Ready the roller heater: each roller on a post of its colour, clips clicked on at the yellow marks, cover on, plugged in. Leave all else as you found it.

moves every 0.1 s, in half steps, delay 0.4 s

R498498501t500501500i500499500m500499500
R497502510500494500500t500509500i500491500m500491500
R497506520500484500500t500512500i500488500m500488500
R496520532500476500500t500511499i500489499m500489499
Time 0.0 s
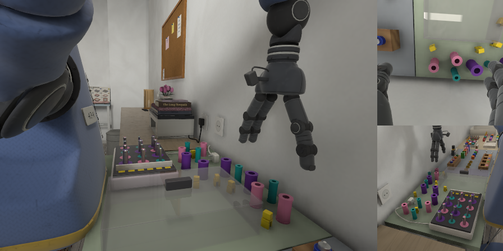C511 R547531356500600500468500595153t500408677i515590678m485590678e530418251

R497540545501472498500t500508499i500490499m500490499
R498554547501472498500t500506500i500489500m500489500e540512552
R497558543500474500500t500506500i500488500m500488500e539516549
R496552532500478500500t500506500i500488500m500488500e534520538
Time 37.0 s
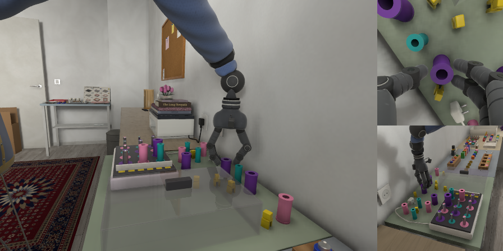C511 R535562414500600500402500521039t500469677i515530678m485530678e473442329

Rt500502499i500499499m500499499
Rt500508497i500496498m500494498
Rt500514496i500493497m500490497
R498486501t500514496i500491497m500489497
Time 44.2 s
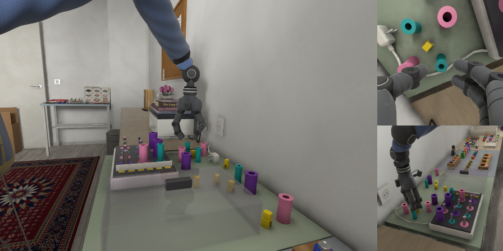C511 R501554465500600500402500520039t500469677i515530678m485530678e464434365

R498514501t500507498i500495499m500494499
R498508501t500511497i500492498m500491498
R498502501t500500501i500500501m500500501
Rt500493503i500504502m500505502
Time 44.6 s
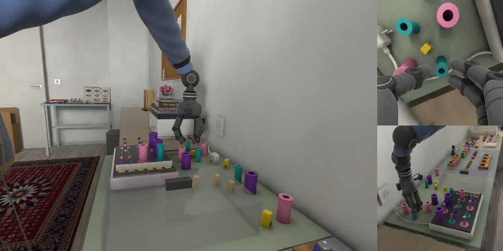C511 R501560465500600500402500521025t500476675i515523677m485523677e466438366

Rt500491503i500505502m500507502
Rt500495501m500504501
R498498499t500504500i500496500m500496500
Ri500495500
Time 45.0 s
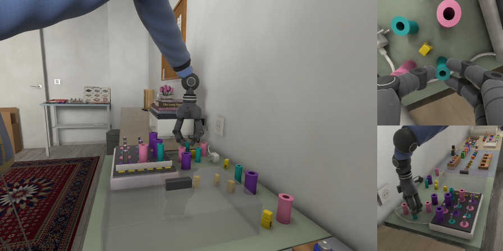C511 R501562465500600500402500521017t500480675i515520677m485519677e466439366

Rt500505500i500495500m500494500
R498498501t500505500i500495500m500495500
Rt500505500i500495500m500495500
Rt500501500i500494500m500499500
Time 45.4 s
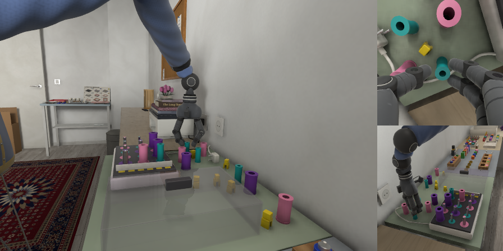C511 R501562465500600500402500521023t500477677i515522678m485522678e467439366

Rt500505498i500496498m500495498
Rt500511495i500492496m500491496
R498496501t500514494i500491496m500490496
R498480501
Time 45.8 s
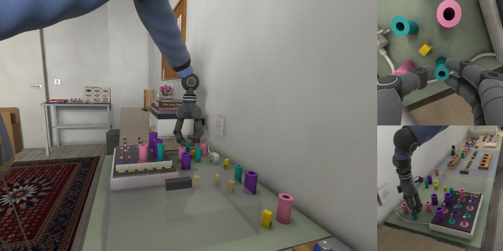C511 R501562465500600500402500521014t500481677i515517679m485517679e467439366

R496460501t500513495i500490496m500490496
R492438500t500513495m500489496e482466499
R483424495498502499500t500514495
R455422488498506499500
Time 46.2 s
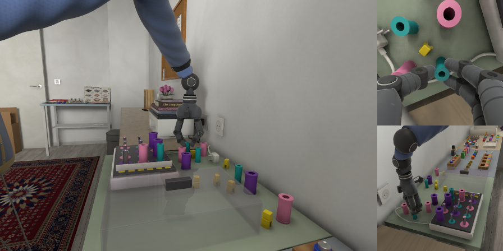C511 R501562465500600500402500521011t500482676i515516678m485516678e466438365

R430428482500508500500t500515494i500489496m500488496
R415436476500508500500
R410444474499508502500e485464461
R403452477499508502500e484466465
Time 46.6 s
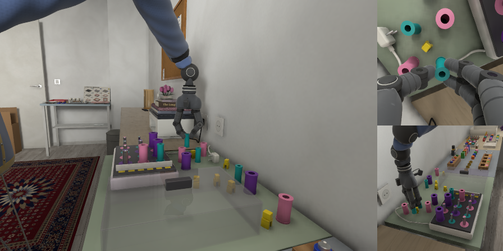C511 R499550465500600500402500521011t500483676i515516678m485516678e463431364

R401460476498508501500e488474466
R397470473498508501500e492482469
R398480471499508502500e495486470
R410500474499508502500e504500478
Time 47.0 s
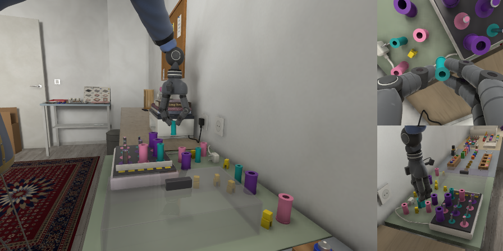C511 R483536460501600501404500527011t500483676i515516678m485516678e459422354

R425520480499508504500e511512490
R451534489499506504500
R476534496
R490520499
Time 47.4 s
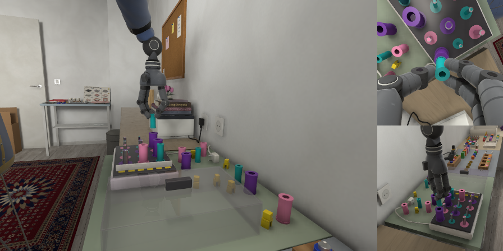C511 R459529453501600501406501534011t500483676i515516678m485516678e457416345

hold
R496498501
hold
hold
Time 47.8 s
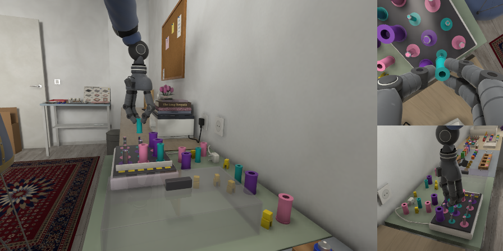C511 R450536451500600500407500537011t500483676i515516678m485516678e459419345

hold
R499502502
R501508502501500502500
R501512502
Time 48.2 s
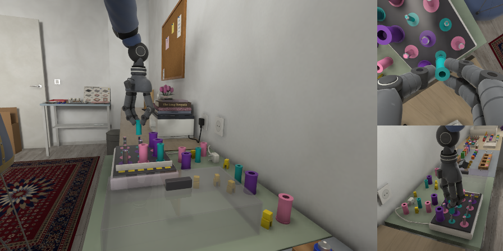C511 R450536451500600500407500537011t500483676i515516678m485516678e459419345

R500514500
R498516501
R496518501
R496528501
R498536499
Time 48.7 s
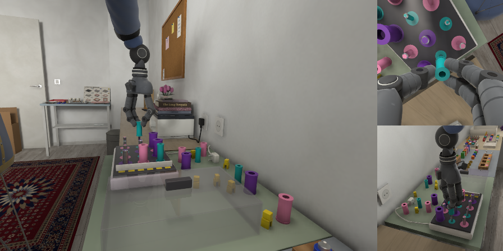C511 R451538451498600501407498537011t500483676i515516678m485516678e461421345

R500534500
R498526501e508514502
R498518501
R498510501
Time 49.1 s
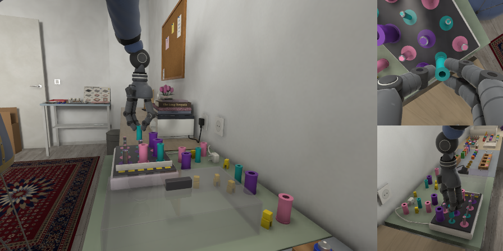C511 R451543451498600501407498537011t500483676i515516678m485516678e462424346

hold
hold
R498502501t500507497i500494498m500494498
Rt500500499i500499500m500499500
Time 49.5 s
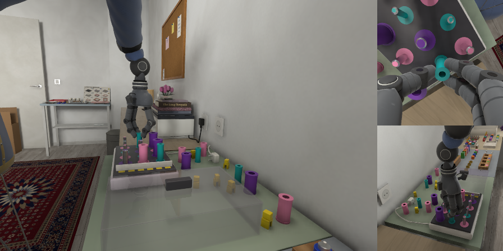C511 R451550451498600501407498537011t500483676i515516678m485516678e464427347

Rt500499500i500502500m500501500
R498496501t500498500i500503500m500503500
R498482501t500497500i500504500m500504500
R498464501t500492500i500508500m500509500
R503444503t500491500i500509500m500509500
R517436505500498500500t500494500
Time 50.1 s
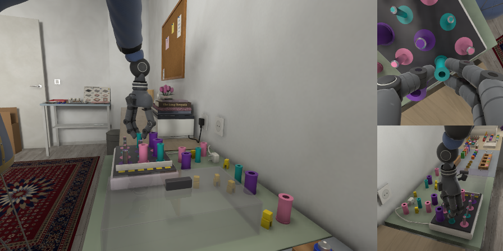C511 R451550451498600501407498537014t500481676i515517678m485517678e464427347

R551460511500494500500i500503500e489482501
R584490520500494500500m500501500e498498516
R597508525498494499500
R599516524499494498500
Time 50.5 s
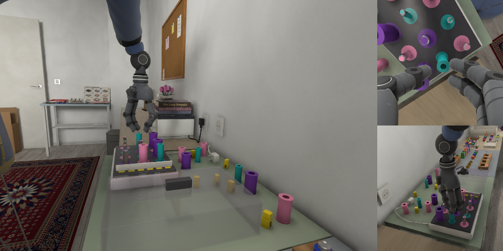C511 R453539451498600501407498536033t500472676i515527678m485527678e461422345

R598520521501494496500
R596522521501492496500e507524535
R596524521501494498500e505524543
R595526523501494498500
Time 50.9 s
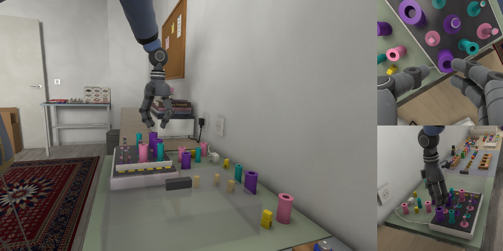C511 R470540455498600500405498532034t500471676i515528678m485528678e461423348

R595528523499494496500
R593528522499494496500
R584524520501494496500
R570522516501494496500
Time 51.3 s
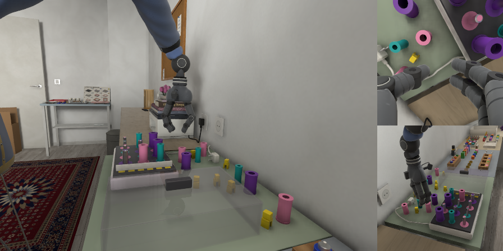C511 R492545459498600500404498528034t500471676i515528678m485528678e463427356

R555516512499496496500e500524541
R536512512499496498500e497518534
R517506506
R503500503
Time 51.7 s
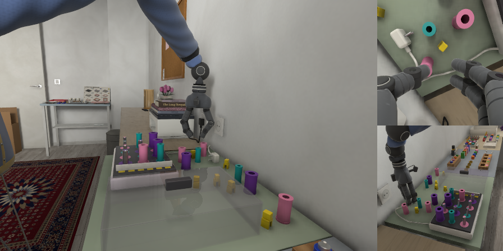C511 R514552464498600500403499523034t500471676i515528678m485528678e464436368

R498498499501500498500
hold
R498500501
R498508501
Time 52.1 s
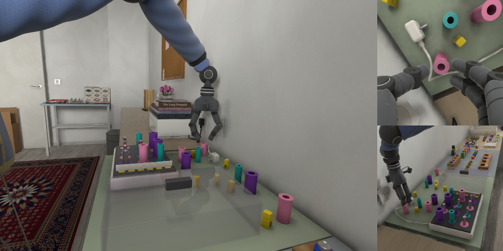C511 R519554465499600499402499521034t500471676i515528678m485528678e464438373

R496518501502500499500
R496526501
R498530501
R498524501
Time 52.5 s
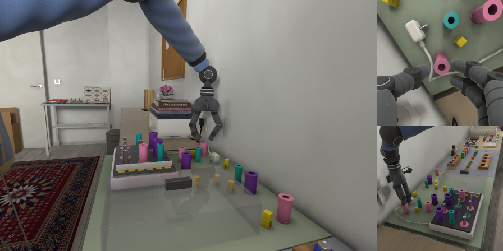C511 R519555465499600500402499521034t500471676i515528678m485528678e464438372

R498514501
R498504501
hold
hold
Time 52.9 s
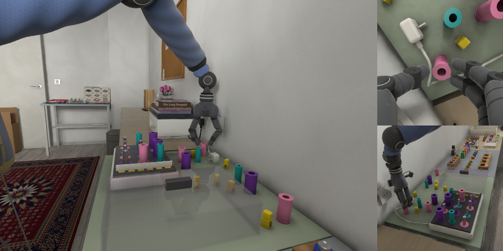C511 R519561465500600501402500521034t500471676i515528678m485528678e466441371

Rt500503500i500496500m500495500
Rt500504500i500495500m500494500
Rt500504500i500495500m500494500
Rt500504500i500495500m500494500
Rt500504501i500495500m500494500
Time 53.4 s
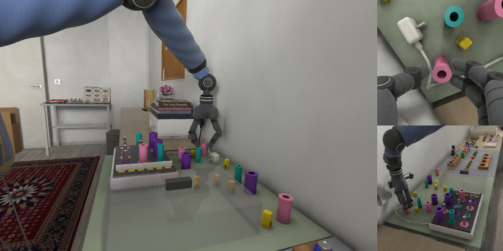C511 R519562465500600501402500521034t500471676i515527678m485528678e467442371

Rt500499500i500495500m500499499
Rt500502499i500498499m500497499
Rt500509496i500494497m500493497
Rt500513496i500493497m500491497
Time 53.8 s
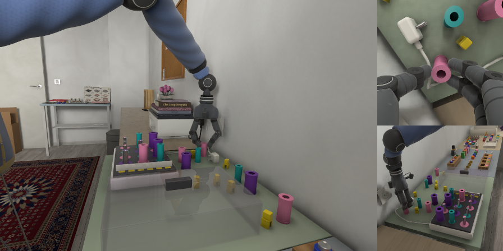C511 R519562465500600501402500521022t500476677i515521678m485520679e467442371

hold
R496494501t500510497
R496480501
R498462501
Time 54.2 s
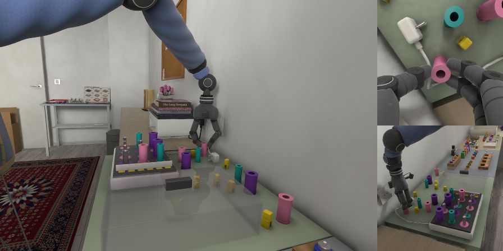C511 R519562465500600501402500521020t500477676i515519678m485519678e467443371

R494444500
R484432498e481464501
R455434488
R428440483
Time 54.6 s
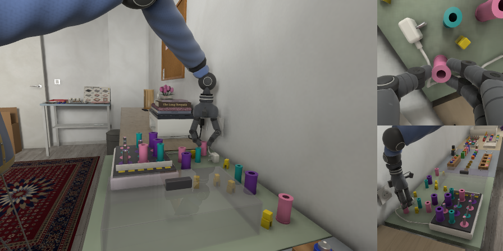C511 R519560465500600501402500521019t500478676i515519678m485519678e466442371

R412450479t500511496i500493497m500491497
R406458480t500512495i500491497m500490496
R404462479t500514495i500490497m500489496e489466464
R402466479m500488496e486466465
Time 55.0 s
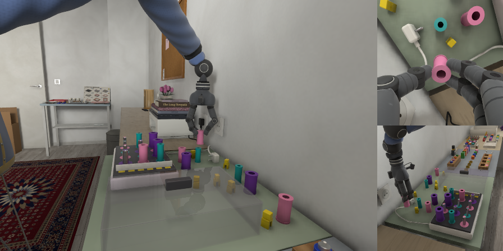C511 R510545463501600501402500521019t500478676i515519678m485519678e462430364

R400468478t500514495
R400472478i500489496
R400476478
R400478478e490482475
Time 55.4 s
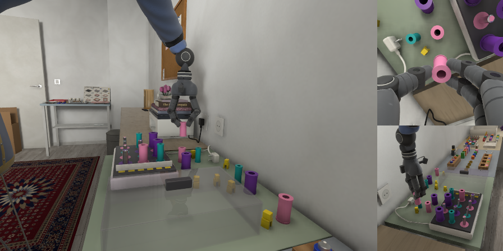C511 R493537459501600501402501521019t500478676i515519678m485519678e460424356

R400480480e489482479
R398486480e492488481
R398494478e496492482
R400500478
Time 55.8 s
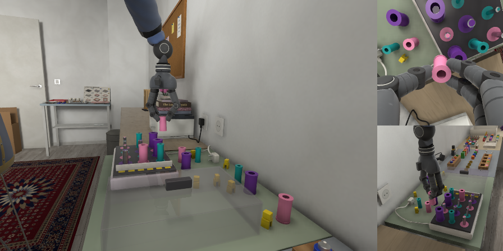C511 R472532454501600501402501521019t500478676i515519678m485519678e458418347

R411512483
R427524485497498503500
R453532492
R474530497499500502500
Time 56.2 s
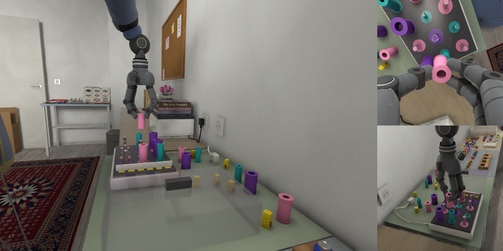C511 R448529448501600501402501521019t500478676i515519678m485519678e455413341

R490518499
hold
hold
R496498501
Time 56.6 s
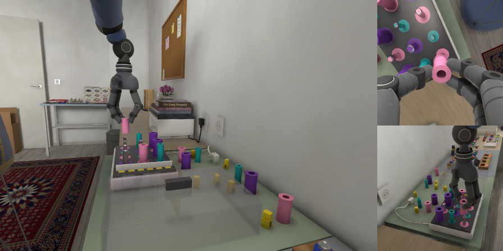C511 R437535446500600500402500520019t500478676i515519678m485519678e457416343

hold
hold
R499502504501500502500
R498506506e507508498
R499510504501500502500e504508501
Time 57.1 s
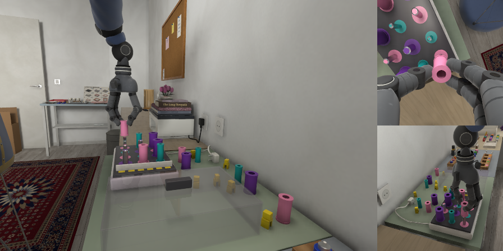C511 R437536446500600501402500520019t500478676i515519678m485519678e458417343

R497512503
R496514501
R498518501
R498528501
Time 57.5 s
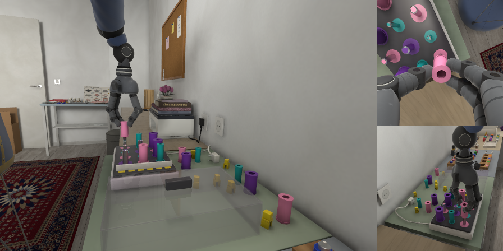C511 R437538446498600501402498520019t500478676i515519678m485519678e458418343

R498536501
R498534499
R498528499
R496518501
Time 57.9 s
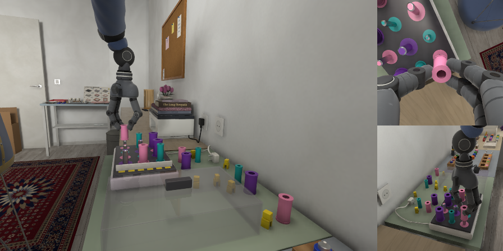C511 R437543447498600502402497520019t500478676i515519678m485519678e460421344

R497510503
hold
R498500501
hold
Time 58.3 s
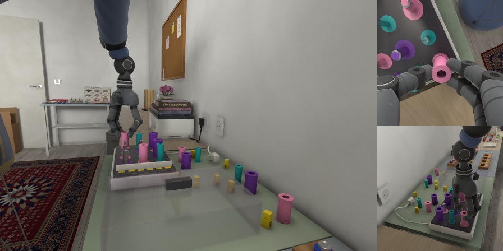C511 R436550446498600502402497520019t500478676i515519678m485519678e463425345

hold
Rt500511496i500492497m500491497
R498502501t500504499i500497499m500497499
R498500501t500499500i500501500m500501500
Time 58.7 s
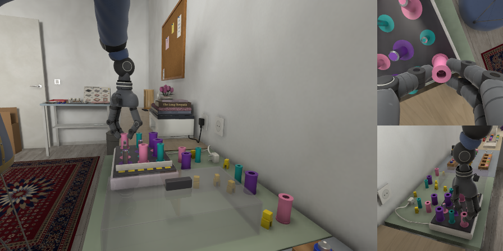C511 R436550446498600502402497520021t500477676i515520678m485520678e463425345

R498496501t500498500i500502500m500502500
R498482501t500497500i500503500m500503500e493486496
R499462502t500496500i500504500m500504500
R506440502t500495500i500506500m500506500
R521434499t500497500
R556454498498500499500
R590482497e498498485
R606502497e505508489
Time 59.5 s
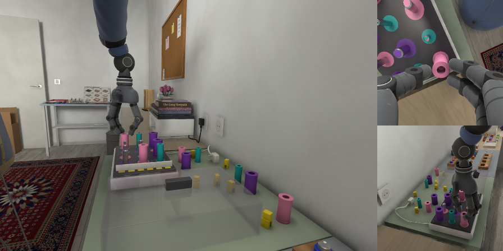C511 R437543447498600502402498520030t500472676i515525678m485524678e460421343

R606508497499500498500e510514494
R604516498e514520502
R602522498e515524506
R600530497e516526510
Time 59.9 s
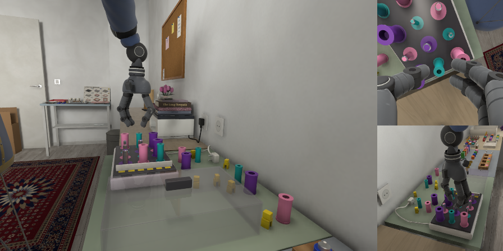C511 R455537446497600501402497520034t500471676i515528678m485527678e460419339

R598534497
R585538498499500496500
R571540498
R546538500
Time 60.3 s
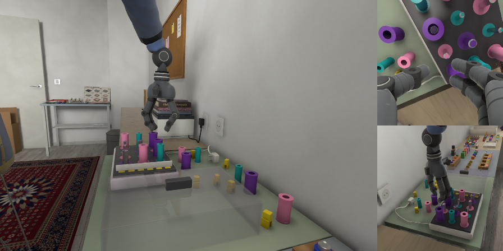C511 R475542445497600500402497520034t500471676i515528678m485527678e462422340

R525532500
R508518502
R499504502
hold
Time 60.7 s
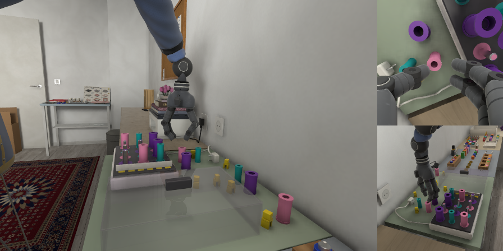C511 R494551444498600500402498520034t500471676i515528678m485527678e466430343

hold
R498508501
R498520501
R498526501e508516508
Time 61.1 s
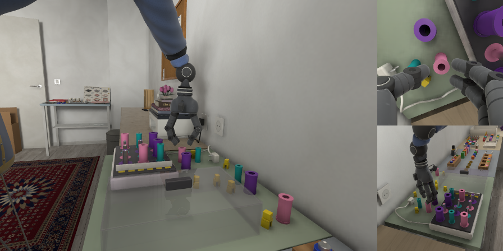C511 R496554444499600500402499520034t500471676i515528678m485527678e467432343

R498528501e508516508
R498522501501502498500
R498514501
R498504499500500500500
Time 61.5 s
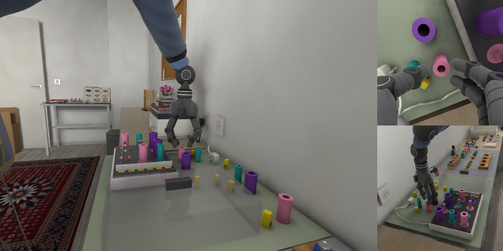C511 R496557444499600500402499520034t500471676i515528678m485527678e468433344

hold
R498498501
hold
Rt500503500i500496500m500496500
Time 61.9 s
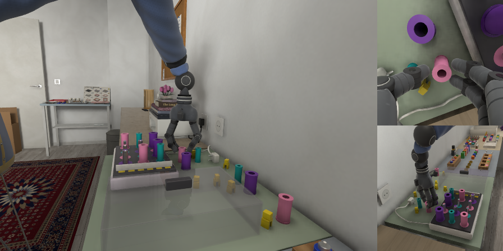C511 R496562444500600500402500521034t500471676i515528678m485527678e469435344

Rt500504500m500495500
Rt500504500i500496500m500495500
Rt500504500i500496500m500495500
Rt500504500i500496500m500495500
Rt500499500i500496500m500499500
Ri500496500m500500499
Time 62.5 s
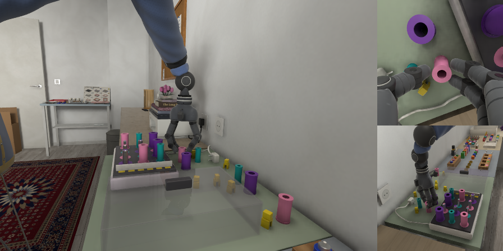C511 R496562444499600500402499521028t500474676i515525678m485524678e469436344

Rt500504499i500499500m500496499
Rt500511497i500496499m500492498
Rt500513496i500494498m500490497
R498494501i500493497
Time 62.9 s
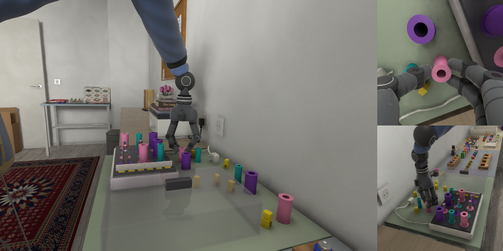C511 R496562444499600500402499521024t500475677i515521678m485522679e469436344

R498482501t500511496i500492497m500490497
R496464501
R496442501i500492497
R492426500t500512496
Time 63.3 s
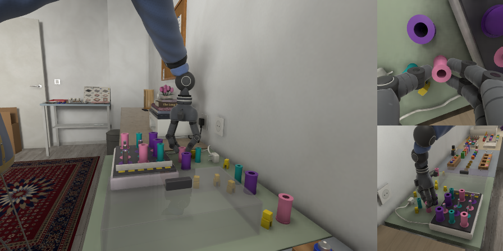C511 R496562444499600500402499521020t500478676i515520678m485520678e469436344

R476418498i500491497m500490497e475456491
R455416497e470450488
R431428494e475458483
R415446494t500513495i500490496m500489496e482470481
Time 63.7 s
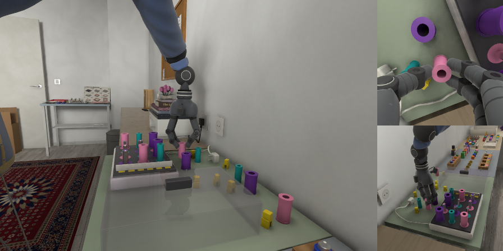C511 R495555444499600500402499521020t500478676i515520678m485520678e467432343

R417468495t500515494i500489496m500488495e488482484
R425488495e495492488
R443504497m500488496e502502494
R463510499t500514495
